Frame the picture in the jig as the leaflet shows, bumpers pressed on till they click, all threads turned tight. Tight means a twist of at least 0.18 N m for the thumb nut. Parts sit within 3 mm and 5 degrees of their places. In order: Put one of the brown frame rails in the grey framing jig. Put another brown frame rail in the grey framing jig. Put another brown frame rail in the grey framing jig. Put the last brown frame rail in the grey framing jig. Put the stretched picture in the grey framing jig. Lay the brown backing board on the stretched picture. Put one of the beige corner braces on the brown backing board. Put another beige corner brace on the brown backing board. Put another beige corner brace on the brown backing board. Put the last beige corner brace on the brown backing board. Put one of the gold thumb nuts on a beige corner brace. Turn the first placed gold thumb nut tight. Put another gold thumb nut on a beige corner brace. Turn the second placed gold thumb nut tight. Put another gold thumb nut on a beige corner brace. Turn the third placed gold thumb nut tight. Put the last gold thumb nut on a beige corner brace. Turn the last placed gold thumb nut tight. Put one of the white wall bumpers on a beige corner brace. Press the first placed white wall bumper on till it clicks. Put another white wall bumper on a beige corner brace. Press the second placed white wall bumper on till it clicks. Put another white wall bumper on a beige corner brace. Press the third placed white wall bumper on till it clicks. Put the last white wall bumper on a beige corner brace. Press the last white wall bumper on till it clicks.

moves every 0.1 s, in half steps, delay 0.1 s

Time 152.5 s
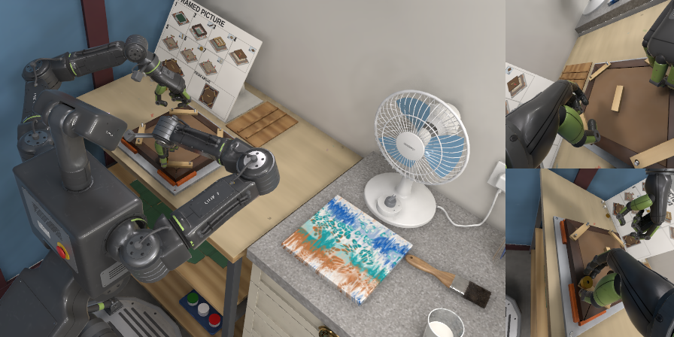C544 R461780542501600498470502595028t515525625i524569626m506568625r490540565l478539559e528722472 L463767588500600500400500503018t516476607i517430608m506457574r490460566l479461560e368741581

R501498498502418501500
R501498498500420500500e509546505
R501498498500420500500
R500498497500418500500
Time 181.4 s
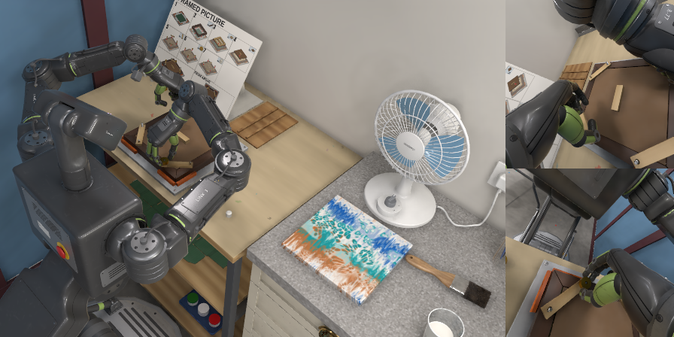C544 R461780542500600499415499447020t516526624i524562626m506561626r490540566l478539560e512739492 L463767588500600500400500503018t516476607i517430608m506457574r490460566l479461560e368742581

R502500497500580500500t503529490i498486494m500489493r500500497
R501500496500596500500m500488494r500500497l501500497
R500498497500602500500m499488494r500500497
R498498496502594501500t506529488i496485494m499485493r500500497l501500498e543458442
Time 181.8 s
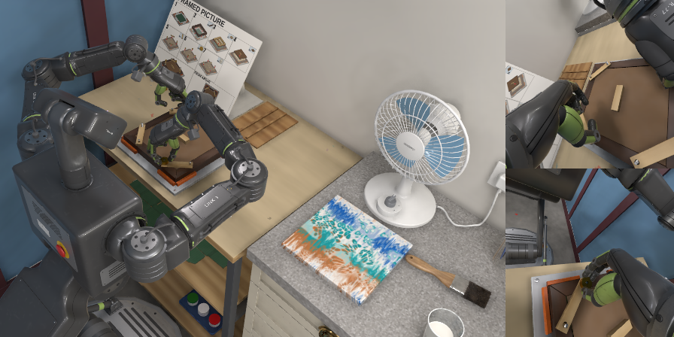C544 R461781542501600499400501509016t513530624i525560625m507561625r490540563l479539557e526737479 L463768588500600500400500503018t516476607i517430608m506457574r490460566l479461560e368741581

R498496496502574501500t507532487i496484494m499484492r500500497l500500498
R498496496502548501500t508533485i496483493m499483491r500500497l500500498
R500496497502522501500l500500498
Rt509530488i497485494m499484493r500501497l500501498
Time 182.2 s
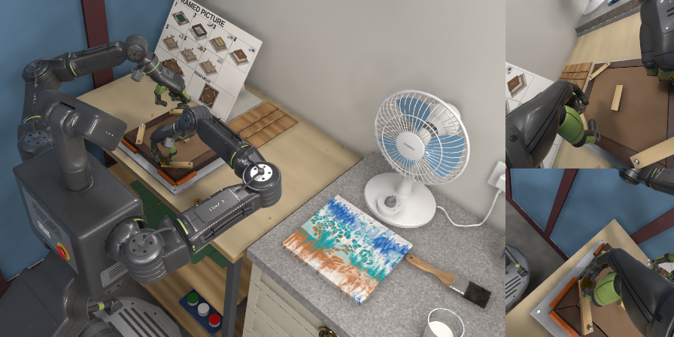C544 R461781542500600499415501552015t512530624i524560625m506561625r490540560l479539554e529730473 L463767588500600500400500503018t516476607i517430608m506457574r490460566l479461560e368742581

Rt509527490i497486495m500486494l500501498
Rt509530488i497484494m500484493
R500496497500496500500t504518495i498491497m500491496
R500496497500484500500t499502499i500499499m499499499r500500501l500500501
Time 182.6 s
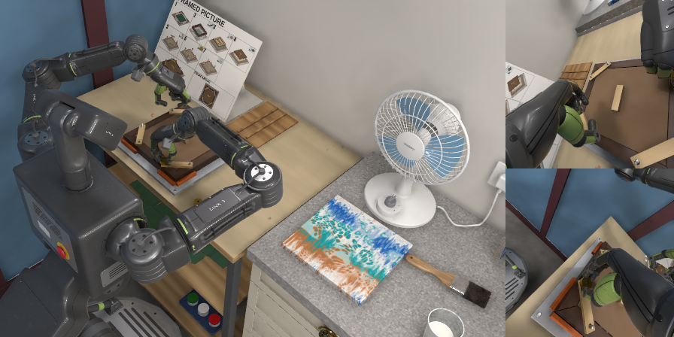C544 R461781542500600499416500554016t514530624i524561626m506561625r490541557l479540552e530730472 L463768588500600500400500503018t516476607i517430608m506457574r490460566l479461560e368742581

R500496497500476500500t499498500i500501500m499502500
R500498497500478500500t499497500i500503500m500504500
R498498496500480500500t502511498i499495498m501495498r500500507l501499506
R500498497501482498500t503521495i498490497m500490497r500500504l501499504
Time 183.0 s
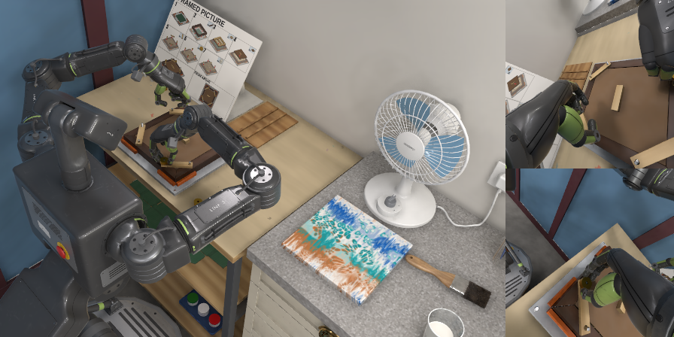C544 R461781542500600499409500541021t513527624i524563626m506564625r490541558l478540553e529734475 L463768588500600500400500503018t516476607i517430608m506457574r490460566l479461560e368742581

R500498497500486500500m500490497r499501500l500501500
R500498497500492500500t502522493i498490497m500490496l500500498
R500498497500504500500t502525491i498489496m500488494r500500497l500500498
R500498497500522500500t502527490i498488496m499487494r500501497l500501498e503482492
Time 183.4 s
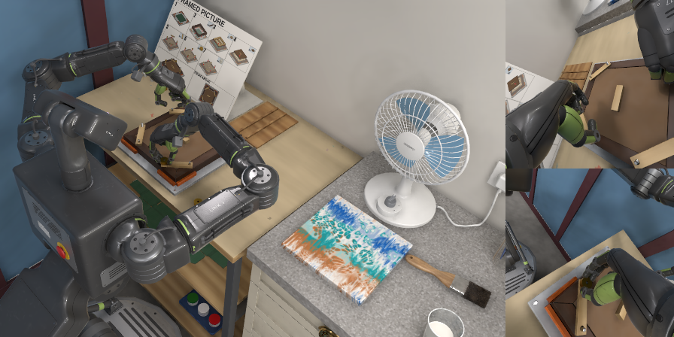C544 R461780542500600499405500533017t515530625i523561625m506562626r490541561l479540555e528735476 L463768588500600500400500503018t516476607i517430608m506457574r490460566l479461560e368742581

R500498497500540500500l501501498
R501498498501558498500t503528489i498488496r500501497l500501498
R501498498500570500500m500486494r500501498l500501498e497426475
R500498497500574500500t506526490i498489496m500487494
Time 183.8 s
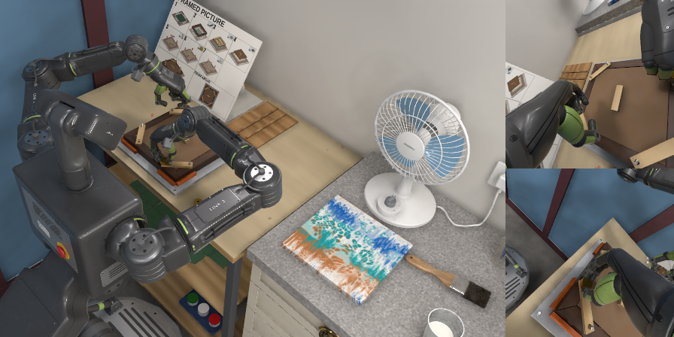C544 R461781542501600499418501557016t512531624i524560625m505562625r490542558l479541553e530729472 L463768588500600500400500503018t516476607i517430608m506457574r490460566l479461560e368742581

R500498497500572500500
R500500497500570500500e473446502
R501498498500568500500t509528490i498488496m500484493e477472510
R501498498500556500500t511530488i497487495m500482492
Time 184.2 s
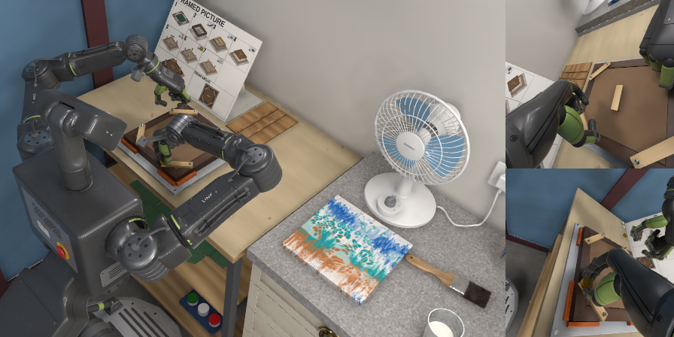C544 R461781542501600499459501591015t509532624i524559625m506563626r490543556l478542551e525713469 L463767588500600500400500503018t516476607i517430608m506457574r490460566l479461560e368742581

R501498498500542500500t512533485i497486494m499480490
R501498498500522500500t514534485i496486494
hold
Rt516534485
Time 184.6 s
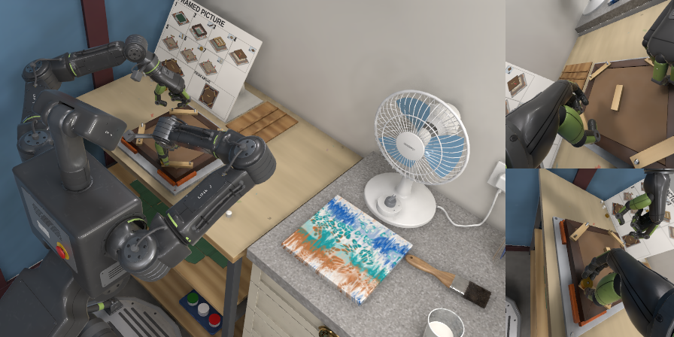C544 R461781542500600499488501599013t507532623i525558624m507563626r490543556l478542551e522710472 L463767588500600500400500503018t516476607i517430608m506457574r490460566l479461560e368742581

hold
R502498497500498500500t511523492i498491497m499486494
R502496497500488500500t502506499i499498499m500497499
R501496498500478500500t500499500i500501500m500501500
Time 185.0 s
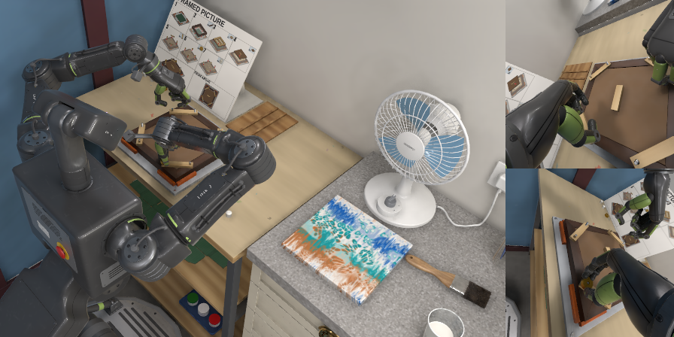C544 R461781542501600499486501599014t508532624i525559625m507563626r490543556l478542551e523710471 L463768588500600500400500503018t516476607i517430608m506457574r490460566l479461560e368742581

R501498498500478500500t500497500i500503500m500503500
R501498498500480500500t508511498i499497499m500494498r500497509l501497508
R500498497500480500500t509525493i497490497m499488495r500498507l501498506
R500498497500484500500t509534487i496485495m499484493r500500502l500499502
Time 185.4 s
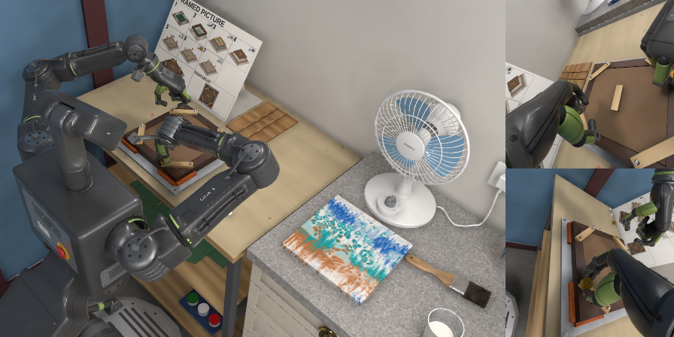C544 R461781542501600499472501596018t509530624i525561625m507565626r490542558l478541553e524712470 L463768588500600500400500503018t516476607i517430608m506457574r490460566l479461560e368742581

R500498497502490501500t505528490i497487496m499487495r500500497l500500498
R498498499502500501500t505526490r500500497l501501498
R498498499500516500500t504527490i498486495r500500497l501501498e488484506
R498498499500532500500t505529489i497486495l500501498
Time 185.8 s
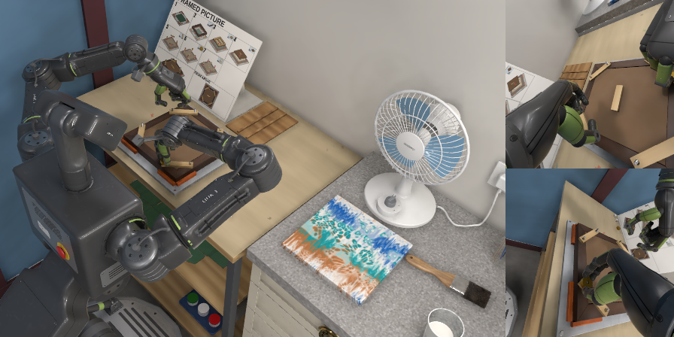C544 R461781542500600499467501594015t510532624i524561625m506563625r490541560l479540555e525712470 L463767588500600500400500503018t516476607i517430608m506457574r490460566l479461560e368742581

R500498497500548500500t505530488i497485494m500486494r500501497l500500498
R501498498500560500500t506527490i497488495m500487494l500500498
R501500498500564500500t508525491i497489496l500501498e455470528
R502498497500566500500t511527490i497489496m499485494r499501499
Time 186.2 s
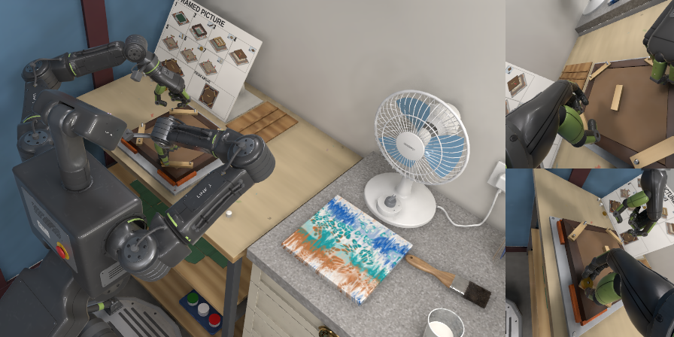C544 R461781542500600499498501600013t505533623i525558625m506564626r490542557l479541552e520708473 L463768588500600500400500503018t516476607i517430608m506457574r490460566l479461560e368742581

R504498498498566499500t514530488i497488495m499483492
R505498497498562499500t517533486i497486494m499480491r500501499
R505500497500550500500e465500528
R502504494500536500500m498482492e482516526
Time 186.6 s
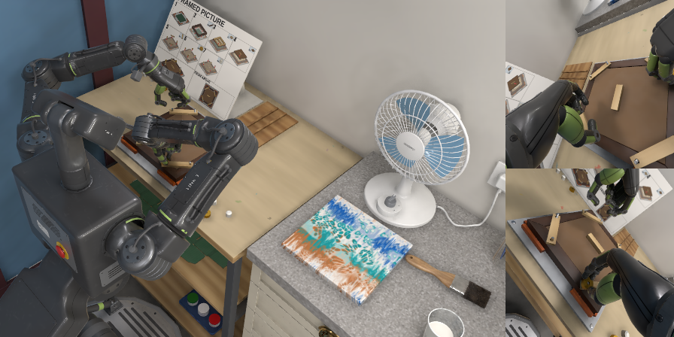C544 R462780542500600499547500588002t503542620i524555624m508563625r490543556l478542551e509704480 L463768588500600500400500503018t516476607i517430608m506457574r490460566l479461560e368742581

Rt515526488
hold
R499504492497502500500
hold
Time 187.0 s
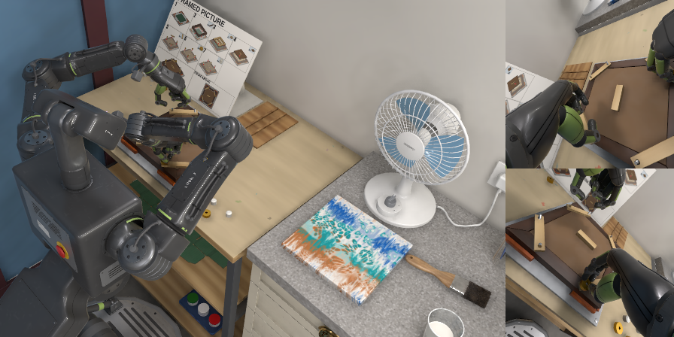C544 R462780542501600500557500582000t502543620i525554623m507561625r490543556l478542551e508705482 L463768588500600500400500503018t516476607i517430608m506457574r490460566l479461560e368742581

R501504493497500500500
R501504493497496500500t515523490i497491496m499485493
R501502493497486500500t514511496i498498499m499492496r500499502l500499501e521524499
R501502493497480500500t510493502i499509501m500503499r500498507l500499503e531536499
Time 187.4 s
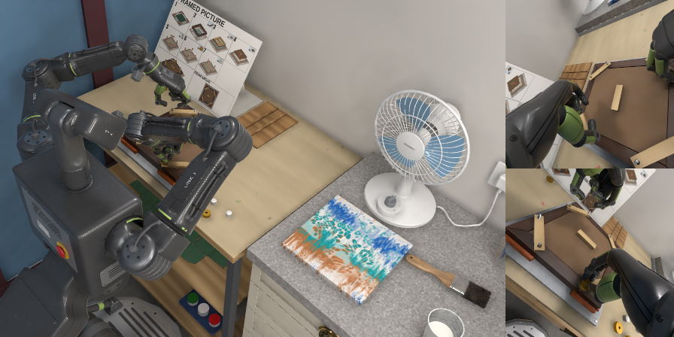C544 R462780542501600500557500582000t502543621i525554623m507561625r490543556l478542551e508705482 L463768588500600500400500503018t516476607i517430608m506457574r490460566l479461560e368742581

R501502493499486502500t510482503i500515502m500508500r500498506l501498507
Rt509481504i500515502m500510501l501498507
Rt511481503i499512501m500507501r500500502
Rt509485502i499503501m500502501r500500502
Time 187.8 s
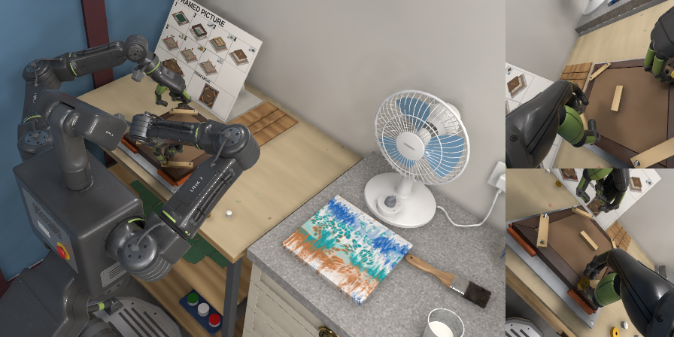C544 R462780542501600500549500587021t510531623i524567625m506568625r490540562l479539557e513709481 L464767588500600500400500503018t516476607i517430608m506457574r490460566l479461560e368742581

Rt503497500r500500502
Rt498503500i500498500r500500502
R501498496500492500500m500499500r500500502
R500500497500474500500t499510499i500495499m500495499r499500500l500500499
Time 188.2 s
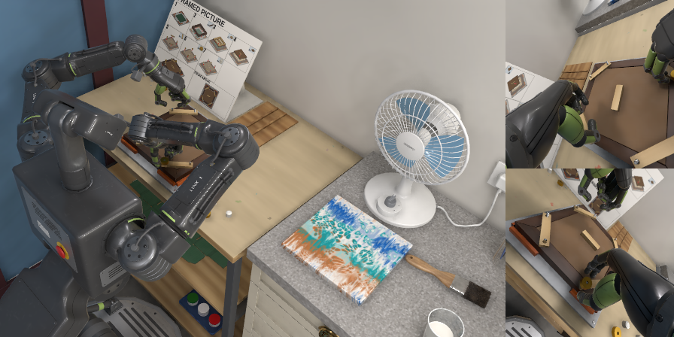C544 R462780542500600499548501588034t516522624i523570626m506570626r490540565l479539559e513710481 L463768588500600500400500503018t516476607i517430608m506457574r490460566l479461560e368742581

R501502498499454502500t500502500i500499500m500498500r500500501l500500501
R502500497499430502500t500509498i500495499m500495498r500500499l500500499
R502498497500418500500t499503500i500496500m500495500r500500501l500500501
R502498497502428501500e542526467
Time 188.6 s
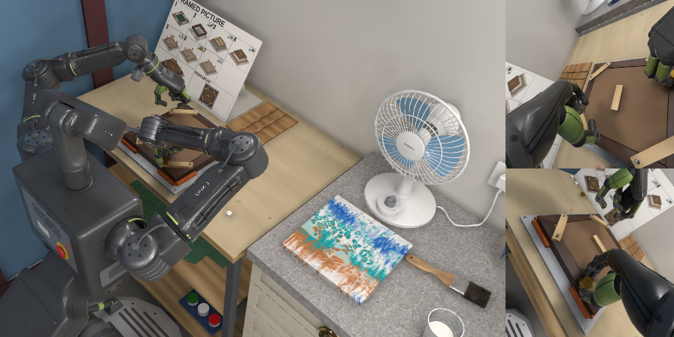C544 R462781542500600498518502598024t516527624i523567625m506567625r490540565l479539559e520713477 L463768588500600500400500503018t516476607i517430608m506457574r490460566l479461560e368742581

R501498498502450501500t499496501i500497501m500502501
R498498499502476501500t501506499i500497499m500498499l501500499
R498498499502498501500t502519494i499491497m499491496r500500497l501500498
R500498497500518500500t503528489i498487495m499486494l501500497
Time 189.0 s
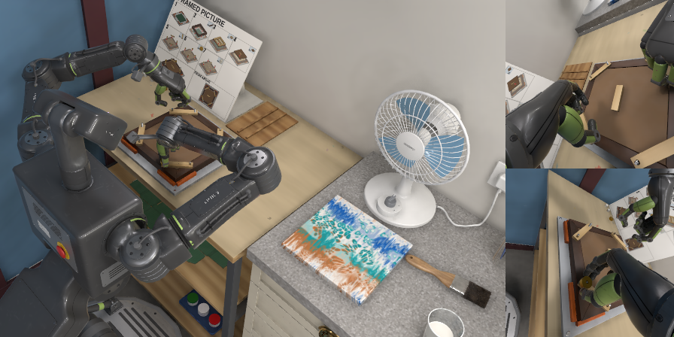C544 R462781542500600498479502598021t515528624i524564626m506564625r490540566l479539560e526718472 L463768588500600500400500503018t516476607i517430608m506457574r490460566l479461560e368742581

R500496497500536500500t502522492i498490496m500491496r500500497
R500496497500556500500t503522492i498488496m500490496r500500497l501500497
R500498497500568500500t505525491i498487496m500488495r500500497e454470532
R500496497500574500500t508528489i498486496m499485494r500500497l501500498
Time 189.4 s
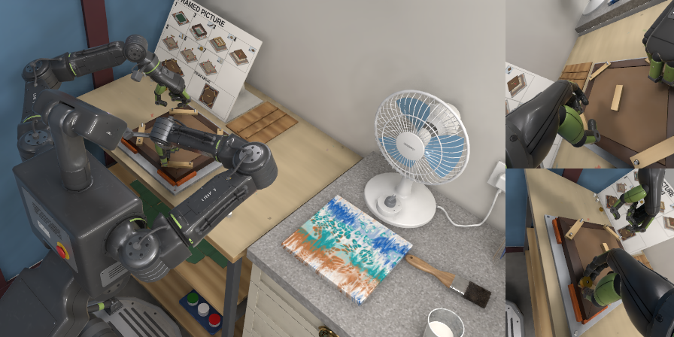C544 R462781542500600498504502600016t511531623i523562625m506562624r490540562l479539556e523715475 L463768588500600500400500503018t516476607i517430608m506457574r490460566l479461560e368742581

R501496498501576498500t511531487i498486495m499483492r500500497l500500498
R502498497500576497500t514531487l500500498e446502549
R502498497498572499500m498482492r500501498l500501498e460530550
R501498496500558500500t517531486m497481491r500501498e472538542
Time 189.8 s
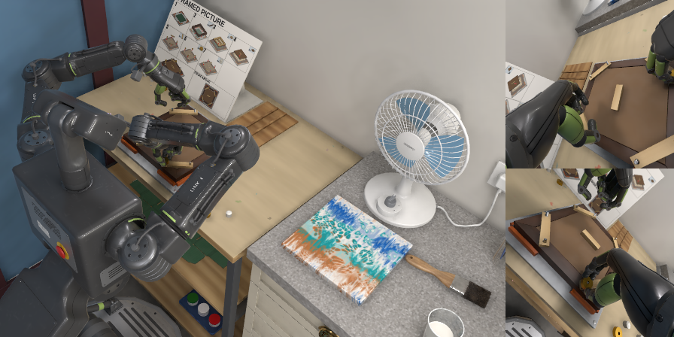C544 R462781542501600499561501579014t506532623i525560624m508562625r490540559l479539553e510714486 L463767588500600500400500503018t516476607i517430608m506457574r490460566l479461560e368742581

R501498496500540500500
R502498497500522500500t519530487i495486494m500486493r499501499l500501499
hold
R502498497498502499500
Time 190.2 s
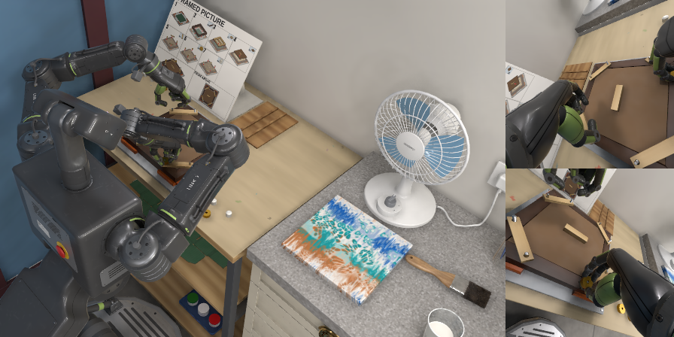C544 R462781542500600499578500562013t510533623i525561625m504561625r490541557l479540552e507716489 L463768588500600500400500503018t516476607i517430608m506457574r490460566l479461560e368742581

Rt516531486i496485494m502484492r500501499l500501499
hold
R502498497500498500500t510521492i497490496m501489495
R500496500500486500500t500506499i500496499m498497499l500499501e514518498
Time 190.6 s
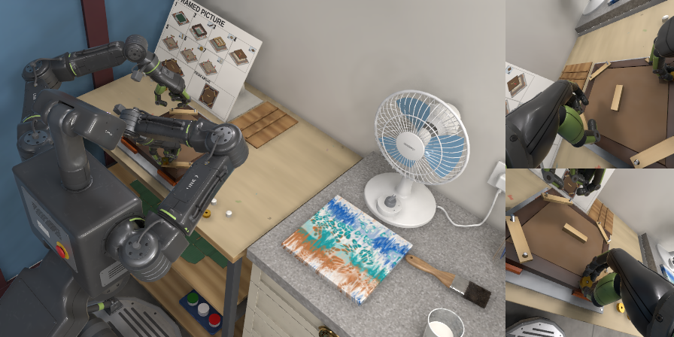C544 R462781541501600499578500562015t514532624i523563625m507561624r490542556l478542551e507716489 L463767588500600500400500503018t516476607i517430608m506457574r490460566l479461560e368742581

R500494500500480500500t496499499i501500499m497502500r500499501e522530497
Rt497497499i501502499m498504500
R500496497502496501500t498494499i500505499m499508500r500499501
Rt502494501i500507501m500507501r500500503l501499504
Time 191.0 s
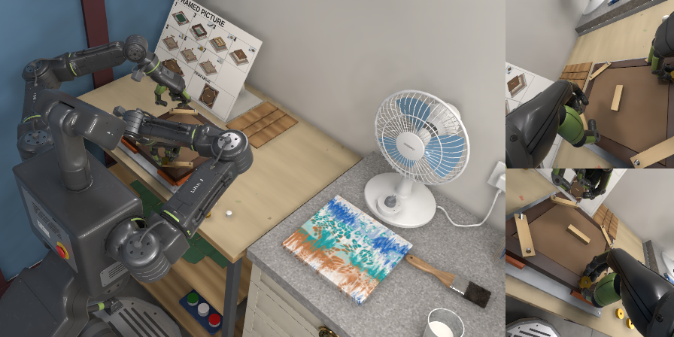C544 R462781542501600499572501569021t511528623i524565624m504563624r490541557l478541552e511720488 L463768588500600500400500503018t516476607i517430608m506457574r490460566l479461560e368742581

Ri500504501m501505501r500499503l501499503
Rt503499501m502502501r500499507
Rl500500502
Rt502501500m501500500 Li500500501
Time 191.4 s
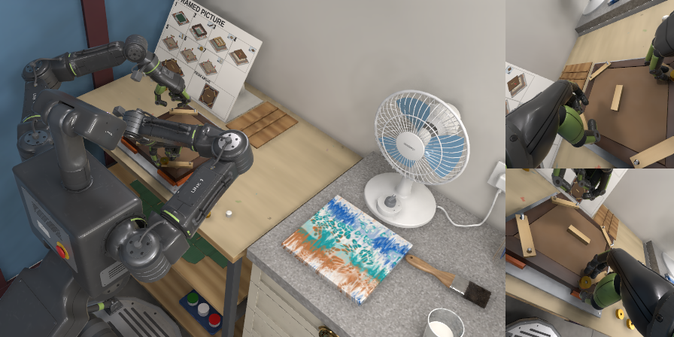C544 R462780542500600499572501570032t513523624i524570625m505570625r490540561l479539555e511720488 L463768588500600500400500503018t516476607i517430608m506457574r490460566l479461560e368742581

Rr500500502l500500502 Lt501503506i500495508m499500507
Rr500501501l500500502 Lt501514515i501483516m499494526
Lt502527516i503472515m499469544
Rl500500502 Lt499531509i503473506m502445540
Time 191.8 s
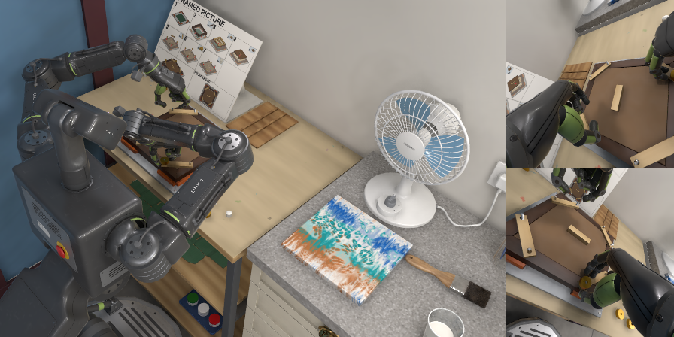C544 R462780542500600499572501570031t515524624i524570625m506570626r490540566l478539558e511720488 L463768588500600500400500503034t518485618i518416622m504455593r490460566l479461560e368742581

Lt498522502i504487501m502444523
Rl501500501 Lt497510499m500466505
Li503498500m500486500
Lt499501500
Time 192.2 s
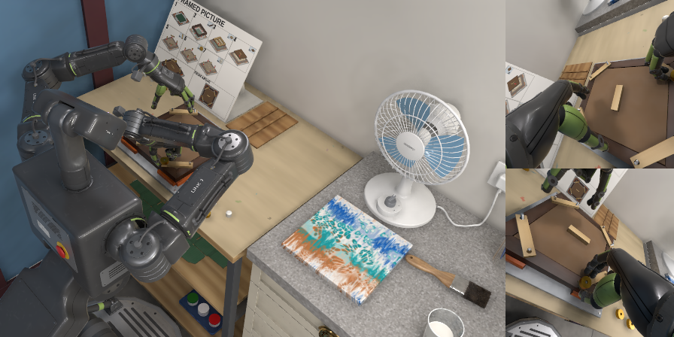C544 R462780542500600499572501570031t515524624i524570625m506570625r490541566l479539559e511720488 L463768588500600500400500503096t515511623i523394624m507397625r490460566l479461560e368742581

hold
hold
R502484494 L505496484500498500500t500492502i500508502m500508500
R507468491500496500500 L513494464500496500500t500486502i500512502m500512500
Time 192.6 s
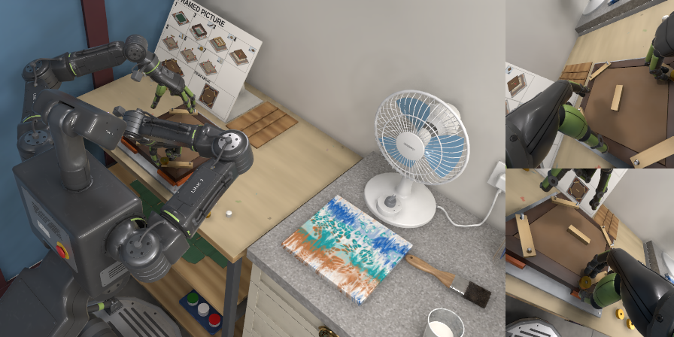C544 R462780542500600499572501570031t515524624i524570625m506570625r490541566l479539559e511720488 L463768588500600500400500503096t515512623i524394624m507394626r490460566l479461560e368742581

R521450476500490500500 L523490439500492500500t500486501i500513501m500511500
R536438457500482500500 L532490415500490500500i500509499m500512500
R554436435500472500500i499500500 L540490399502488501500i500508499m500512500
R568440421500464500500 L543492388502486501500i500510499m500512499e555480508
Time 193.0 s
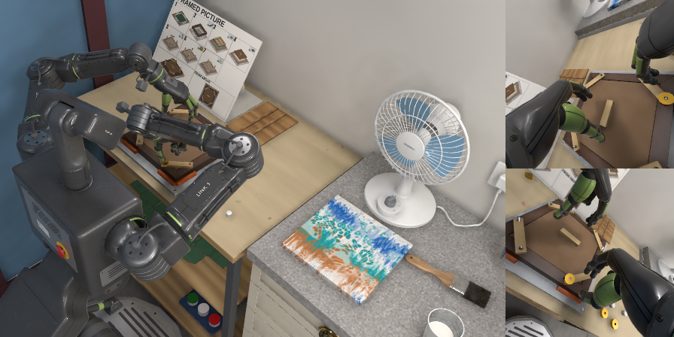C544 R468769535500600499564501577031t515524624i524570625m506570625r490541566l479539559e517716481 L469766573500600500400500497071t515496627i524410626m506410626r490460566l479461560e372741582

R577446413500460500500 L545496385500484500500t500498498i500512500m500512500e566476507
R579450410500458500500 L544502384498484499500t500491499i500513500m500512500e577472503
R581456408500458500500 L544506384498486499500t500489500i500511500m500510500
R582460407498458499500 L542510386500486500500t500488500i500505500m500505500
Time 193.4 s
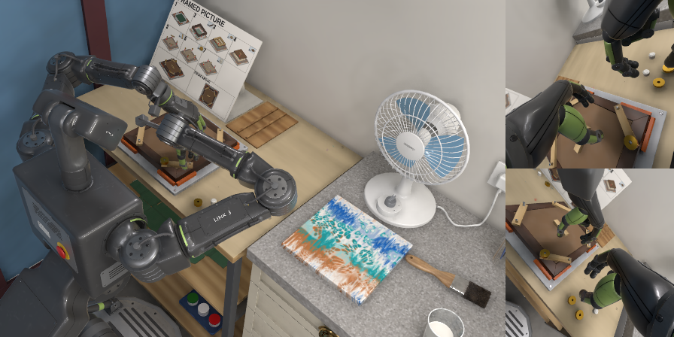C544 R486757514500600499535501594031t515524624i523570625m506570625r490541566l479539559e539719446 L479767546500600500401500484047t515488624i524427625m506427625r490460566l479461560e392734583

R583464405498456499500 L543518388500486500500t500489500i500503500m500503500
R583468405497456500500 L541528390500486500500t500499500i500501500
R583474405499456502500e494552347 L540538391500486500500t501497499i500505499m500504499r500500499l500499499
R585476406500456500500 L538544395500486500500t500499500i500500501m500501500r500500501l500499500
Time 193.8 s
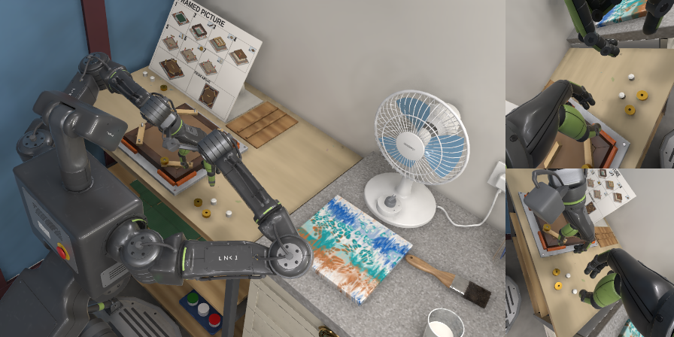C544 R504751494500600499503501600031t515524624i523570625m506570625r490541566l479539559e543730411 L488773522499600501403500474036t515481624i524430625m506431625r490460566l479461559e417731577

R577482413500458500500 L533546406498486499500t500494499i500501500m500502499r500500499l500500499
R565486424498464499500 L529542421498488499500t500496500i500499500m500498500r500500501l500500501
R548490446498474499500 L519532444498492499500i500502499m500501500r500499500l501500500e562506457
R530494465498482499500 L510518465i500499500m500498501r500500501
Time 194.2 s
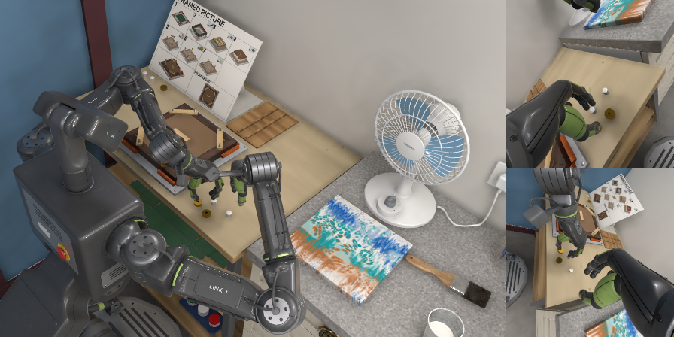C544 R518748477499600500477500597031t515524624i523570625m506570625r490541566l479539559e537737392 L495782504499600500406499466030t515476624i524431625m506431625r490460566l479461559e437733566

R512496484498490499500 L502508484501498498500t500498500i500501500m500501500r500500499
Lt500500501i500499500m500499500r500501500
L498498499500500500500i500499500
hold
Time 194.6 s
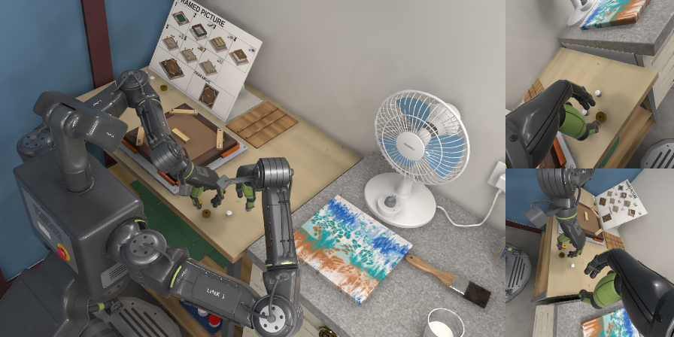C544 R520747475500600499472501596031t515524624i523570625m506570625r490541566l479539559e536738390 L495783502500600501406500465030t515476624i524431625m506431625r490460566l479461559e439733564

hold
Lr500499500
R496498502 L498498503
R496498505
L496498502
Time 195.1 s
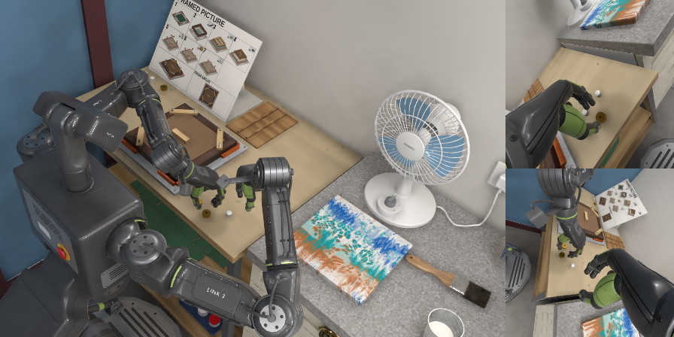C544 R520747475500600499472501596031t515524624i523570625m506570625r490541566l479539559e536738391 L496783502500600500406500465031t515476625i524430625m506430625r490460566l479461559e439733564

hold
hold
L497508500
L497520500498500499500
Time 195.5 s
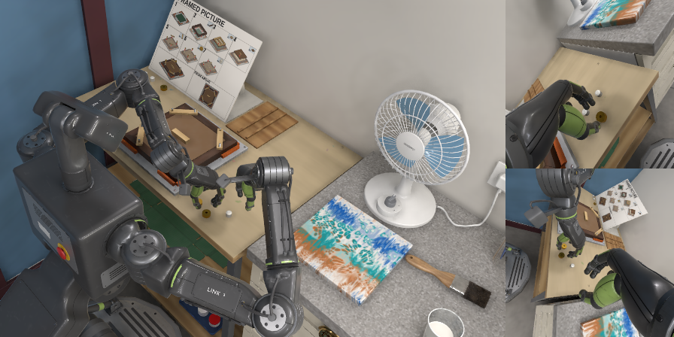C544 R520747476500600499472501596031t515524624i523570625m506570625r490541566l479539559e536738391 L495784502500600500406500465031t515476625i524430625m506430625r490460566l479461559e439733564

L497530500
L499534502
L497528500
L497522500t500493499i500504500m500504500
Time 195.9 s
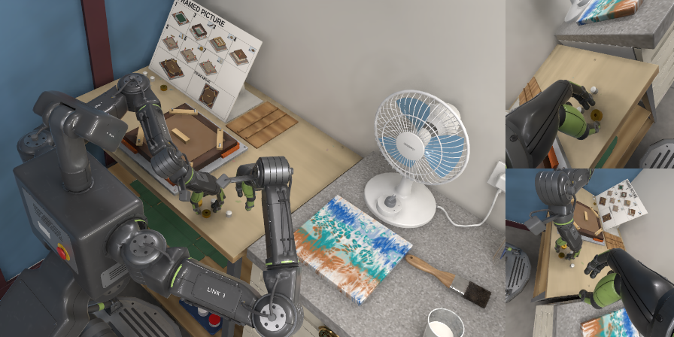C544 R520747476500600499472501596031t515524624i523570625m506570625r490541566l479539559e536738391 L495791502500600500406500465031t515476625i524430625m506430625r490460566l479461559e439738564

L497512500
L497506500m500504500
Lt500496500i500504500m500505500
Lt500502500
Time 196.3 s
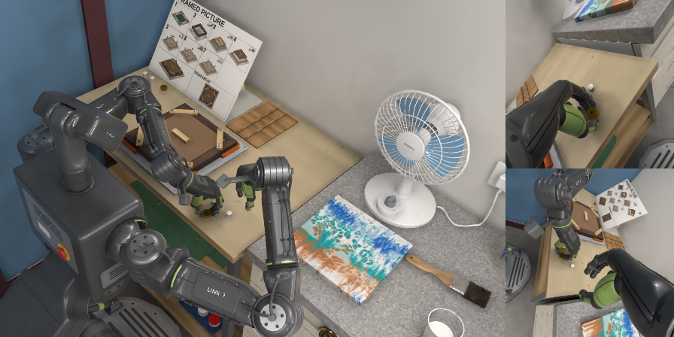C544 R520747476500600499472501596031t515524624i523570625m506570625r490541566l479539559e536738391 L495793502500600500406500465021t515470624i524434625m506435625r490460566l479461559e439739564

Lt500501500i500499500m499500500
Lt500496499i500501500m500501499
Lt501489497i499502499m500503498r500500497l500500498
Lt501487497i499505499m500505498
Li499506498r500500497l500500497
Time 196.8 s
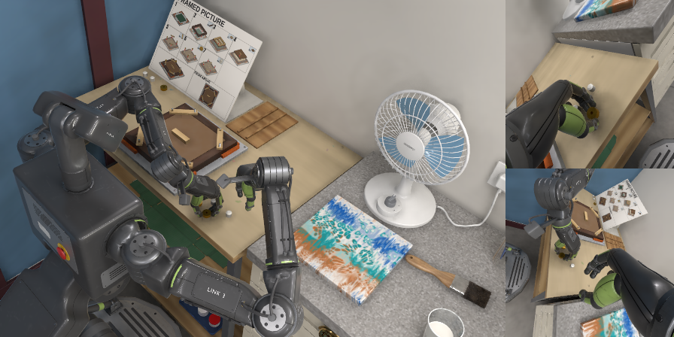C544 R520747476500600499472501596031t515524624i523570625m506570625r490541566l479539559e536738391 L495793502500600500406500465018t515469624i524435625m506437625r490460564l479461558e439739564

Lm500506498r500500497
L499496502i499507498l501500498
L499490502r500500497l501499498
L499482504500496500500r500500497l500499498
